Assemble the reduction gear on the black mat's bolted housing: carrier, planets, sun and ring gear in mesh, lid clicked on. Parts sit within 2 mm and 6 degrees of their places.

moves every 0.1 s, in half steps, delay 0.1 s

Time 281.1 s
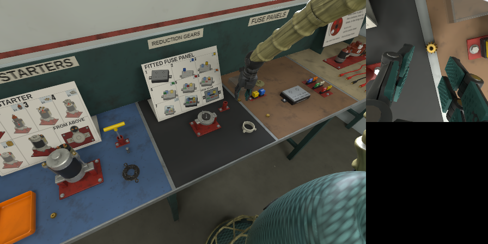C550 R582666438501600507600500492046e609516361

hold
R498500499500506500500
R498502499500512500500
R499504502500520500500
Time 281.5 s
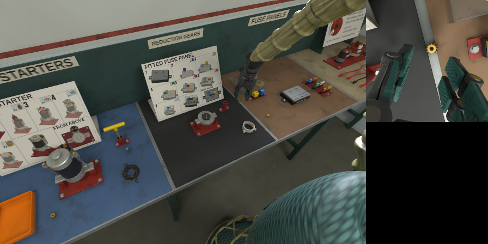C550 R582666438501600507599500488046e608517361

R498504504500526500500
R498506505497530501500
R496508505497534501500
R497508503498536499500
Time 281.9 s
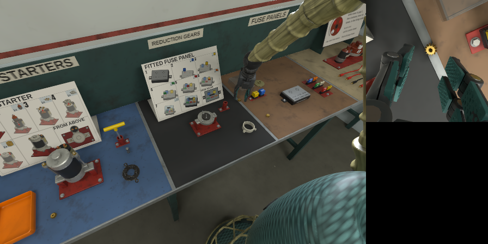C550 R581668439502600505593500463046e602518361

R497506503500536500500
R497506503499534502500
R498508505499534502500
R498508505500536500500
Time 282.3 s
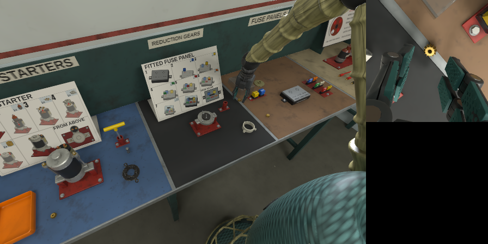C550 R581669440502600504582500442046e595521361

R496506505500536500500
R497506503499534502500
R498508504499534502500
R498508504499534502500
